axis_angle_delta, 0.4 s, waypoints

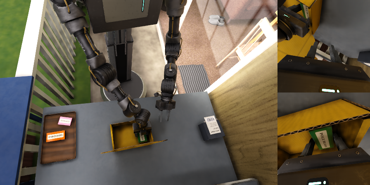R 635 -29 20, 31 -3 -95, 10 100 0, 63. L 601 110 143, 73 -24 -65, 6 96 -28, 40. Base. Camera 742 -162 1023, -36 18 -91, 28 96 8

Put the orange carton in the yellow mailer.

right position: 0.0 0.1 1.3; rotation: -0.01 -0.06 1.00 0.3
left position: 0.0 0.0 0.0
base: 0.0 0.0 0.0
